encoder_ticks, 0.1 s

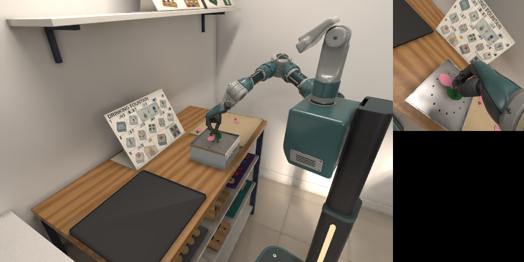R joints 109 31 -104 120 68 -66 74, 474 39 1040, -4 -2 -100, 92 39 -4, 0, tips 15 42 124, 23 51 126, 6 51 125, -10 40 66, -21 39 60. Torso joints 707. Base. Camera -127 785 1565, 61 -63 -48, -73 -68 -3
3284,2399,866,3416,2820,1300,2886,0,15,42,124,23,51,126,6,51,125,-10,40,66,-21,39,60,707,0,0,2048

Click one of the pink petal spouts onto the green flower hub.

3276,2398,852,3417,2802,1310,2896,0,18,66,114,21,40,120,5,41,119,-10,40,63,-21,39,57,707,0,0,2048
